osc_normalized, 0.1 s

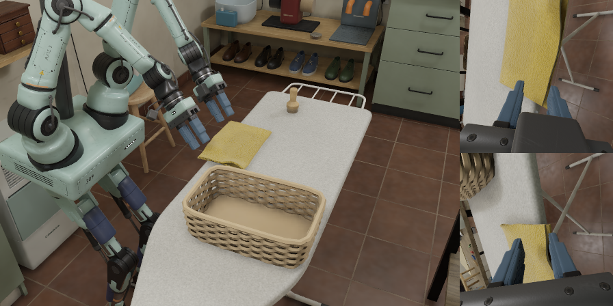R 350 26 922, 66 -17 -73, -74 0 -67, 37. L 349 190 923, 65 -26 -72, -74 0 -67, 37. Camera 900 -891 1632, -36 73 -58, 90 43 -2

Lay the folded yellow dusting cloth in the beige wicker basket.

[-0.004, 0.002, -0.031, -0.084, -0.032, -0.082, 0.07, -0.003, -0.013, -0.033, -0.050, -0.025, -0.039, 0.07]
